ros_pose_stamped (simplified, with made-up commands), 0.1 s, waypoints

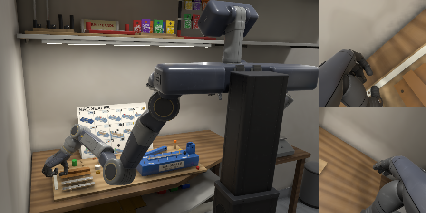R 542 -240 362, 0 0 -100, 100 0 0, 96, tips 15 -12 123, 21 106 124, 4 106 125, -13 107 122, -28 104 102. L 408 597 45, 0 0 -100, 1 -100 0, 12, tips 18 -28 107, 18 -66 108, 6 -43 74, -10 -41 66, -22 -39 59. Base. Camera -736 491 657, 92 -30 -25, -30 -95 3
right_pose: {position: {x: 0.5424, y: -0.2398, z: 0.3619}, orientation: {x: -0.707, y: -0.707, z: 0.000, w: 0.001}}
right_gripper: {position: 0.0960}
right_thumb: {thumb_x: 0.0149, thumb_y: -0.0120, thumb_z: 0.1231}
right_index: {index_x: 0.0211, index_y: 0.1056, index_z: 0.1242}
right_middle: {middle_x: 0.0039, middle_y: 0.1063, middle_z: 0.1253}
right_ring: {ring_x: -0.0126, ring_y: 0.1067, ring_z: 0.1216}
right_little: {little_x: -0.0281, little_y: 0.1043, little_z: 0.1022}
left_pose: {position: {x: 0.4077, y: 0.5966, z: 0.0451}, orientation: {x: 1.000, y: 0.003, z: 0.002, w: 0.002}}
left_gripper: {position: 0.0120}
left_thumb: {thumb_x: 0.0176, thumb_y: -0.0278, thumb_z: 0.1066}
left_index: {index_x: 0.0179, index_y: -0.0663, index_z: 0.1082}
left_middle: {middle_x: 0.0061, middle_y: -0.0434, middle_z: 0.0741}
left_ring: {ring_x: -0.0098, ring_y: -0.0405, ring_z: 0.0660}
left_little: {little_x: -0.0216, little_y: -0.0390, little_z: 0.0595}
base: {forward: 0.0000, left: 0.0000, turn_left: 0.000}

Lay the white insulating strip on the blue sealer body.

right_pose: {position: {x: 0.5430, y: -0.2396, z: 0.3616}, orientation: {x: -0.707, y: -0.707, z: 0.000, w: 0.001}}
left_pose: {position: {x: 0.4069, y: 0.5990, z: 0.0290}, orientation: {x: 0.998, y: 0.058, z: 0.002, w: 0.000}}
left_gripper: {position: 0.0121}
left_thumb: {thumb_x: 0.0175, thumb_y: -0.0274, thumb_z: 0.1069}
left_index: {index_x: 0.0174, index_y: -0.0662, index_z: 0.1084}
left_middle: {middle_x: 0.0060, middle_y: -0.0442, middle_z: 0.0744}
left_ring: {ring_x: -0.0099, ring_y: -0.0408, ring_z: 0.0660}
left_little: {little_x: -0.0205, little_y: -0.0390, little_z: 0.0595}
base: {forward: -0.0002, left: -0.0001, turn_left: 0.000}
